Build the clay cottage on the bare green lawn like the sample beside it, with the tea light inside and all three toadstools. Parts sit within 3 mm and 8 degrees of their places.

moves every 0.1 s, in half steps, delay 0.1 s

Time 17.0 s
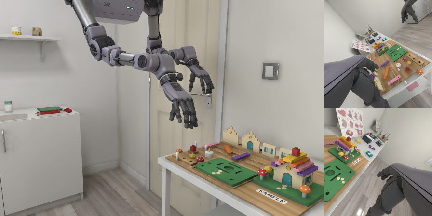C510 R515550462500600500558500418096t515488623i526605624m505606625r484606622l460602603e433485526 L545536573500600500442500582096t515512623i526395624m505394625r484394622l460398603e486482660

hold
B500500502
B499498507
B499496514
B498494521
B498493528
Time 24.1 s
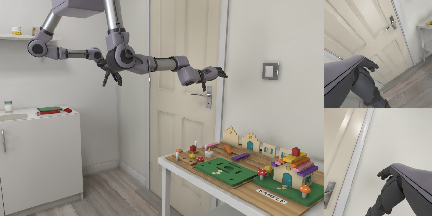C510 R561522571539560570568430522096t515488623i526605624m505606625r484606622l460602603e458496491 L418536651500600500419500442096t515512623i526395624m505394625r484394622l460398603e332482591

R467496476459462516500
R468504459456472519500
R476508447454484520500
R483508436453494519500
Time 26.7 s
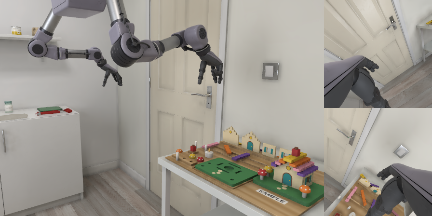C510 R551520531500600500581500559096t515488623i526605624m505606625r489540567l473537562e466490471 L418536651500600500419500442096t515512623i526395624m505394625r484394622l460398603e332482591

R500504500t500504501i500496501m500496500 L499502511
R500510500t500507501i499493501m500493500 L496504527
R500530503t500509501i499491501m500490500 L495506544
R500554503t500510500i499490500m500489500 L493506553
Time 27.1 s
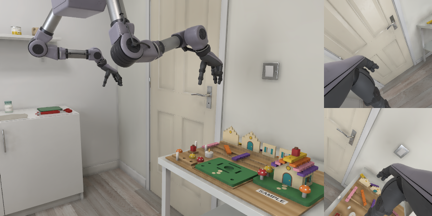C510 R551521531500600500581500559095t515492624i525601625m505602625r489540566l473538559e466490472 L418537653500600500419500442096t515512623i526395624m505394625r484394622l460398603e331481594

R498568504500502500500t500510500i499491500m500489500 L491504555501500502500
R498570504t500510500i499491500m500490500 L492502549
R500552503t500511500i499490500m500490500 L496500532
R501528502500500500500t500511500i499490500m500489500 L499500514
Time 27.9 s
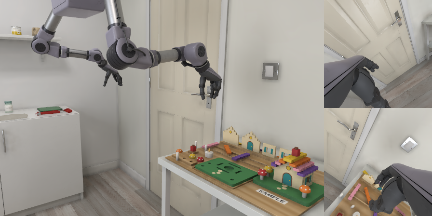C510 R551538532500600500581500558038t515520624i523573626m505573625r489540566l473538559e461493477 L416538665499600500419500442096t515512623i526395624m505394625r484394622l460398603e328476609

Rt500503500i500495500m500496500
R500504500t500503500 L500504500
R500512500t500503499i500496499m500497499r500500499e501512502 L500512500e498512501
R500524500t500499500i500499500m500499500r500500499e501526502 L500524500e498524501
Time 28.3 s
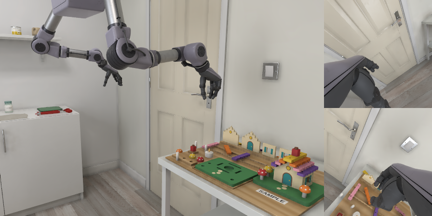C510 R551538532500600500581500558027t515525624i522567626m505567625r489540566l473538559e461493477 L416538665499600500419500442096t515512623i526395624m505394625r484394622l460398603e328476609

R500536500t499500500i500501500r500499500e500540500 L499536498e497536503
R500544500i500501500r500500501e501544502 L500544500e499544498
R500554500t500501500e498546504 L500554500e503550495
R500554500e498546504 L500554500e505550493
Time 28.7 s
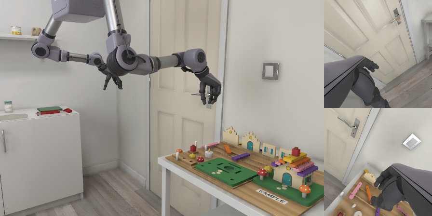C510 R551546532500600500581500558025t515526624i522566625m505566625r489540566l473538559e461503478 L416546665499600500419500442096t515512623i526395624m505394625r484394622l460398603e328486608

R500548500e500544503 L500546500e502544499
R500544500e500544500 L500542500e500542500
R500542500e500542500 L500542500e500542500
R500540500e500542500 L500542500e498540501
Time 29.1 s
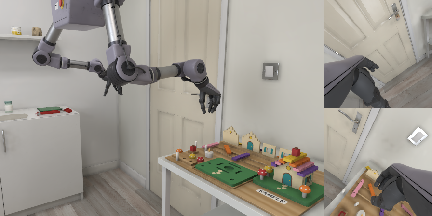C510 R551556532500600500581500558024t515527624i522566625m505566625r489540567l473538559e461511478 L416556665499600500419500442096t515512623i526395624m505394625r484394622l460398603e329495608

R500542500e500544500 L500544500e500542500
R500544500e500544500 L500544500e500544500
R500544500e500544500 L500544500e500544500
R500544500e500544500 L500544500e500544500
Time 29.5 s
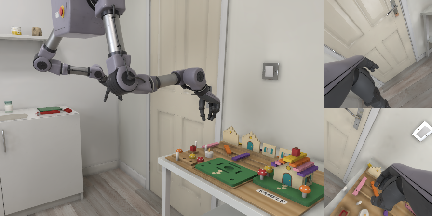C510 R551565532500600500581500558024t515527624i522566625m505566625r489540567l473538559e461520478 L416565665499600500419500442096t515512623i526395624m505394625r484394622l460398603e329504608

R500542500e500544500 L500544500e498544501
R500542500e500544500 L500544500e500544500
R500544500e500544500 L500544500e500544500
R500544500e500544500 L500542500e498542501
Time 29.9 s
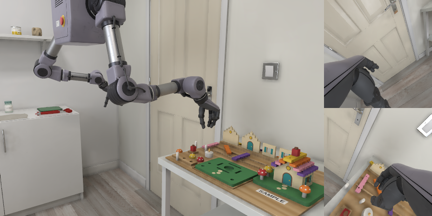C510 R551574532500600500581500558024t515527624i522566625m505566625r489540567l473538559e461530478 L416575665499600500419500442096t515512623i526395624m505394625r484394622l460398603e329514608

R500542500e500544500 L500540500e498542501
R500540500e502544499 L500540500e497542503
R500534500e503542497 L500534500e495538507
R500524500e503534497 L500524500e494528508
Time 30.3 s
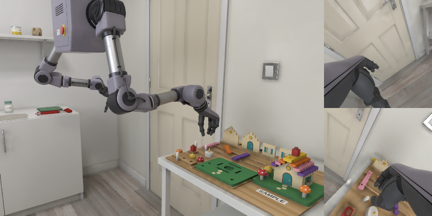C510 R551583532500600500581500558024t515527624i522566625m505566625r489540567l473538559e461539478 L416583665499600500419500442096t515512623i526395624m505394625r484394622l460398603e328522608

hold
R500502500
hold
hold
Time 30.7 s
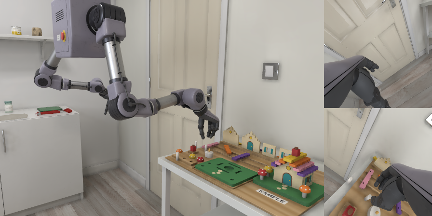C510 R551585532500600500582500558024t515527624i522566625m505566625r489540567l473538559e461541477 L416585665499600500419500442096t515512623i526395624m505394625r484394622l460398603e328524609

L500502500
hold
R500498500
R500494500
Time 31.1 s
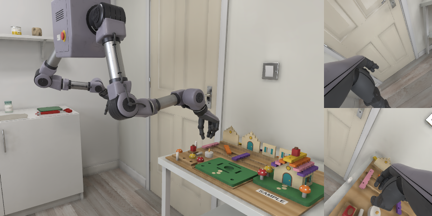C510 R551585532500600500581500558024t515527624i522566625m505566625r489540567l473538559e461541477 L416585665499600500419500442096t515512623i526395624m505394625r484394622l460398603e328524609

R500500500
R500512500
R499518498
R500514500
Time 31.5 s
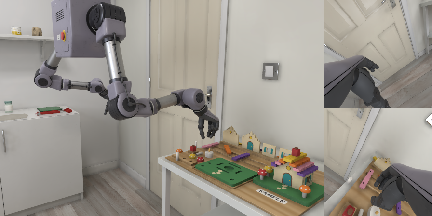C510 R551585532500600500581500558024t515527624i522566625m505566625r489540567l473538559e461541478 L416585665499600500419500442096t515512623i526395624m505394625r484394622l460398603e328524609

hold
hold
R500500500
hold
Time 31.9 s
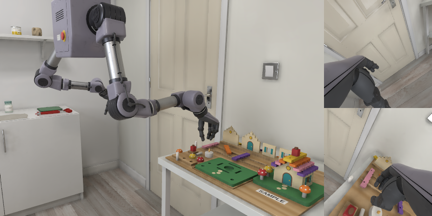C510 R551587532500600500581500558024t515527624i522566625m505566625r489540567l473538559e461541478 L416585665499600500419500442096t515512623i526395624m505394625r484394622l460398603e328524609

hold
R498500504
R495498512
R486494530
R479492549
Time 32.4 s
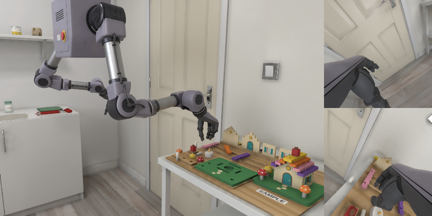C510 R550587535500600500581500558024t515527624i522566625m505566625r489540567l473538559e460542481 L416585665499600500419500442096t515512623i526395624m505394625r484394622l460398603e328524609

R468492571
R463496581
R469508568
R479520546
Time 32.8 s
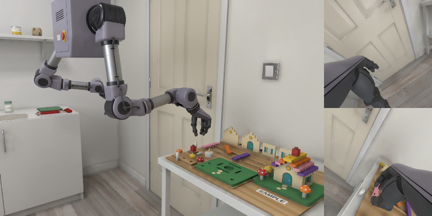C510 R543586549500600500582500558024t515527624i522566625m505566625r489540567l473538559e452545498 L416585666499600501419500442096t515512623i526395624m505394625r484394622l460398603e328524609

R491520521
R498512507
R500506500
hold
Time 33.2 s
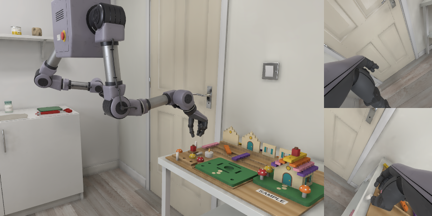C510 R542589552500600500582500558024t515527624i522566625m505566625r489540567l473538559e451545501 L416585665499600500419500442096t515512623i526395624m505394625r484394622l460398603e328524609

hold
R499510498
R499520496
R499532496
R499536498
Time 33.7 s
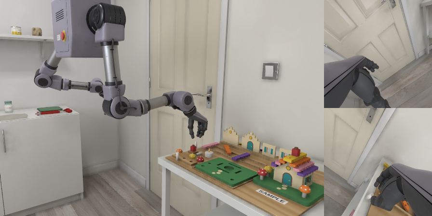C510 R542591552500600500581500558024t515527624i522566625m505566625r489540567l473538559e450545501 L416585665499600500419500442096t515512623i526395624m505394625r484394622l460398603e328524609

R500534500
R500526500
R500516500
R501508502
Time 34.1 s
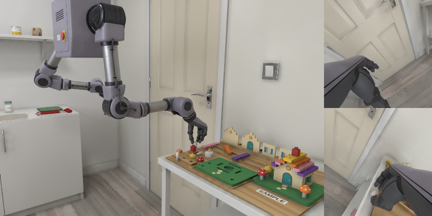C510 R541598551500600500581500558024t515527624i522566625m505566625r489540567l473538559e450545500 L416585665499600500419500442096t515512623i526395624m505394625r484394622l460398603e328524609

hold
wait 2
Rt500501500i500498500m500498500
Rt500505500i500495500m500495500
Rm500495500
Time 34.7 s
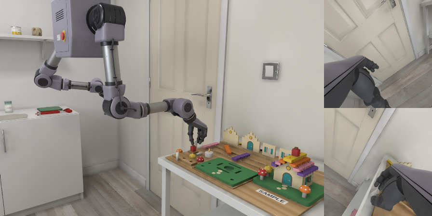C510 R542599552500600500581500558024t515527624i522566625m505566625r489540567l473538559e451545501 L416585665499600500419500442096t515512623i526395624m505394625r484394622l460398603e328524609

Rt500504500i500495500m500495500
Rt500504500i500495500m500495500
Rt500504500i500495500m500495500
Rt500504500i499494500m500494500
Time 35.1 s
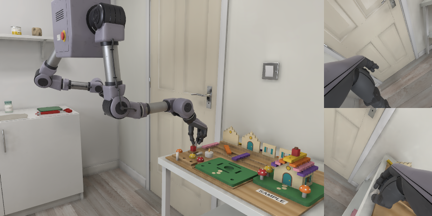C510 R542599552500600500581500558010t515533624i521559626m505558626r489540567l473538559e451545501 L416585665499600500419500442096t515512623i526395624m505394625r484394622l460398603e328524609

Rt500504500i499494500m500494500
Rt500501500m500499500
Rt501506498i500498498m500498498r500500499
R499502498t501513496i500496498m500496497r500500497l500500497
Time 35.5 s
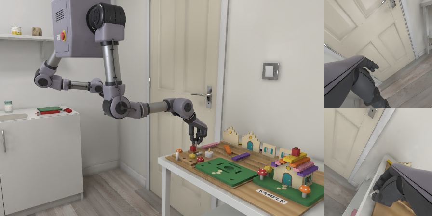C510 R542599552500600500581500558006t515534625i521554626m505555626r489540567l473538559e451545501 L416585665499600500419500442096t515512623i526395624m505394625r484394622l460398603e328524609

Rt501514495i500496497m500495497
Rt501510497i500495498r500500497
Rt501508497r500500497l500500498
Rr500500497l500500498
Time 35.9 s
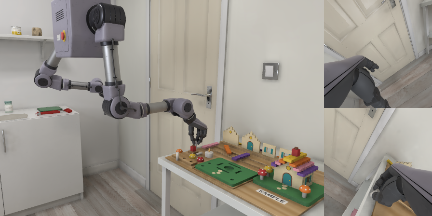C510 R541599551500600500581500558004t515537624i521555625m505555625r489540563l473538556e450545501 L416585665499600500419500442096t515512623i526395624m505394625r484394622l460398603e328524609

Rt501509497r500500497l500500498
hold
Rt501510497r500501497l500501498
R500494500l500501498
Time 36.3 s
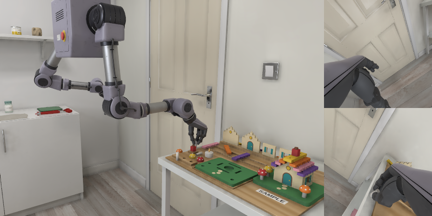C510 R541599551500600500581500558004t515536624i521555625m505555625r489540559l473538554e450545501 L416585665499600500419500442096t515512623i526395624m505394625r484394622l460398603e328524609

R502488499i500494498r500501498l500501498
R501472486t501511497r500501498l500501498
R503460466
R506460430r500501499l500501499
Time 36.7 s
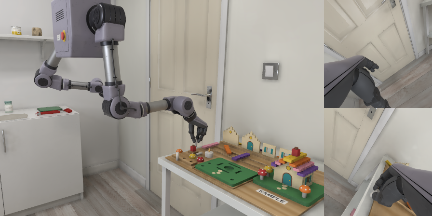C510 R542595550500600500582500558004t515536624i521555625m505555625r488542556l472539551e451545499 L416585666499600500419500442096t515512623i526395624m505394625r484394622l460398603e328524609

R509470396m500494497
R510480379498500501500
R510484376t501512496i499493497
R510486376
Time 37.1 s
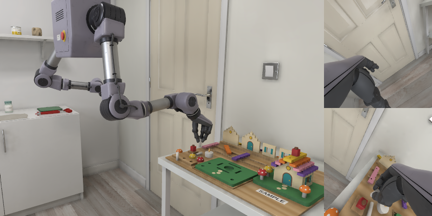C510 R544589529500600500582500558004t515536624i521555625m505555625r488542556l472540551e454542478 L416585665499600500419500442096t515512623i526395624m505394625r484394622l460398603e328524609

R512486375
R512490378
R511496383
R509512409
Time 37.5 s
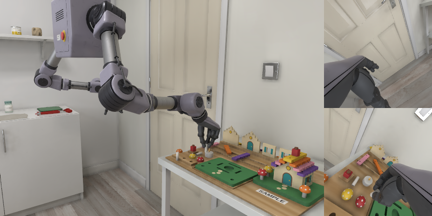C510 R546587504500600500581501558003t515536624i521555625m505555625r488542556l472540551e461525446 L416585665500600500419500442096t515512623i526395624m505394625r484394622l460398603e328524609

R507524437
R501526470
R499518490
hold
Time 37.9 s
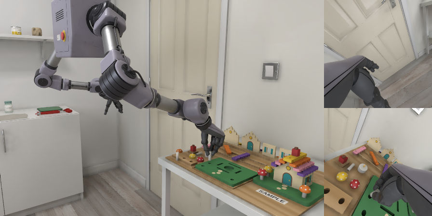C510 R547591492499600500582501558003t515536624i521555625m505555625r488542556l472540551e464514436 L416585665499600500419500442096t515512623i526395624m505394625r484394622l460398603e328524609

R501502502
hold
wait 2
R500502500
R500504500500500497500
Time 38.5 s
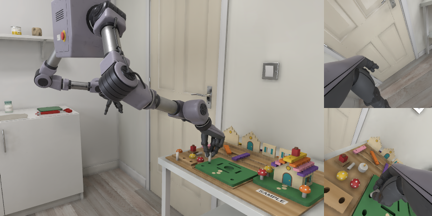C510 R547591492500600500582501558003t515536624i521555625m505555625r488542556l472540551e464514436 L416585665499600500419500442096t515512623i526395624m505394625r484394622l460398603e328524609

R499506498499500496500
R497506500
R498506501
R500506500
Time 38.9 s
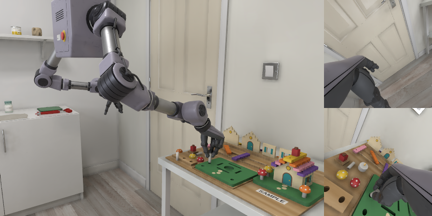C510 R547592492501600499582499558003t515536624i521555625m505555625r488542556l472540551e463516437 L416585665499600500419500442096t515512623i526395624m505394625r484394622l460398603e328524609

R500506500
R500506500
R500506500
R500508500
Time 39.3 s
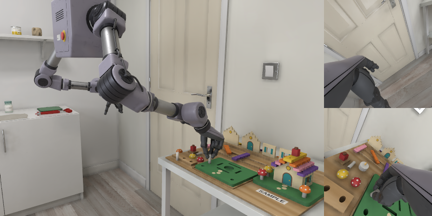C510 R547594492502600499582499558003t515536624i521555625m505555625r488542556l472540551e462517438 L416585665499600500419500442096t515512623i526395624m505394625r484394622l460398603e328524609

R500510500
R500512500
R500510500
Rt500513495i500494498
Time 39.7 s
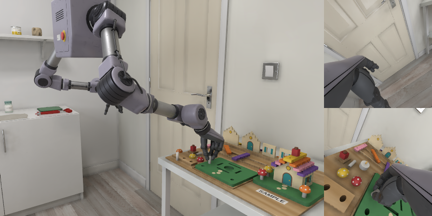C510 R547596492501600499582499558003t515536624i521555625m505555625r488542556l472540551e462518439 L416585665499600500419500442096t515512623i526395624m505394625r484394622l460398603e328524609

hold
hold
R500500500t500506498i500497499m500497499
R500498500t501500500i500499500m500499500
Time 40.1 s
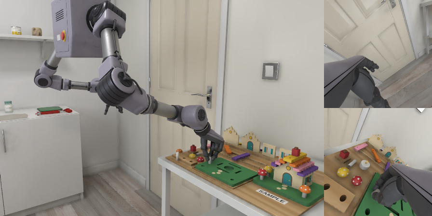C510 R547596492502600499582499558003t515537624i521555625m505555625r488542556l472540551e461519440 L416585665499600500419500442096t515512623i526395624m505394625r484394622l460398603e328524609

Rt500499500i500501500m500500499
Rm500501500
Rt500499500i500501500m500501500
Ri500501500m500501500
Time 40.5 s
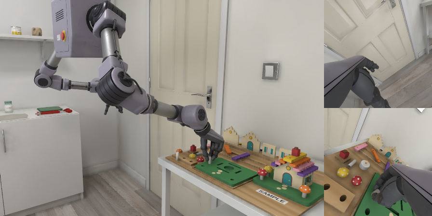C510 R547596492501600499582499558007t515535624i521556625m505557625r488542556l472540551e462519439 L416585665499600500419500442096t515512623i526395624m505394625r484394622l460398603e328524609

Rt500495500i501506500m500505500
Rt500493500i501509500m500509500r500498505l500499504
Rt500497500i500505500m500505500r500499505l501497505
R500496500t500499500r500500506l501498506
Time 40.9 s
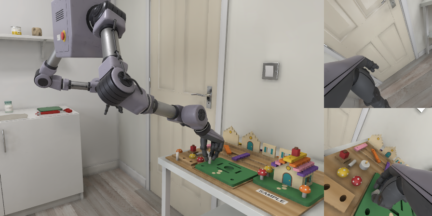C510 R547596492502600499582499558019t515529624i522563625m505563625r488541559l472539553e462519440 L416585665499600500419500442096t515512623i526395624m505394625r484394622l460398603e328524609

R500490500t500498500i500502500m500502500r500499505l500499505
R493472504502504499500i500503500r500499505
R479452510502510499500r500499503
R447450524500524500500m500501500l500500501
